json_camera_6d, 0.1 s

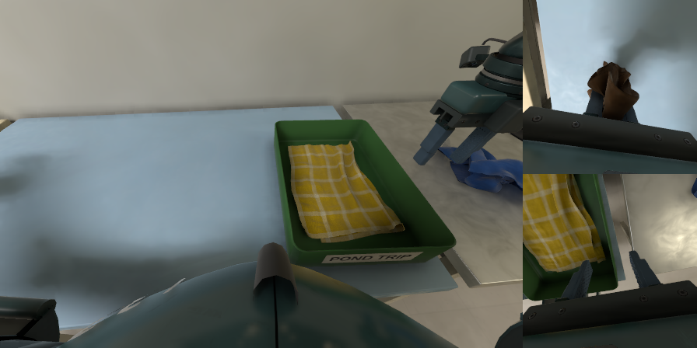R 317 -32 337, 0 69 72, 100 -4 5, 60. L -748 78 374, 0 68 73, 100 -2 1, 17. Base. Head 3 47. Camera 1180, 0 -68 -73
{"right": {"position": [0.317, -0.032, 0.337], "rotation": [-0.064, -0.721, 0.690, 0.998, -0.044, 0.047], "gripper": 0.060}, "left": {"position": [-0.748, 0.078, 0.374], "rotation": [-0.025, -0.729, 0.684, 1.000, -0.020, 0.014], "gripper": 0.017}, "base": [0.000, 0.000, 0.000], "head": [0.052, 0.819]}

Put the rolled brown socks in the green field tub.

{"right": {"position": [0.317, -0.032, 0.337], "rotation": [-0.064, -0.722, 0.689, 0.998, -0.044, 0.047], "gripper": 0.060}, "left": {"position": [-0.723, 0.047, 0.347], "rotation": [-0.026, -0.727, 0.686, 1.000, -0.024, 0.012], "gripper": 0.009}, "base": [0.000, 0.000, 0.000], "head": [0.052, 0.819]}
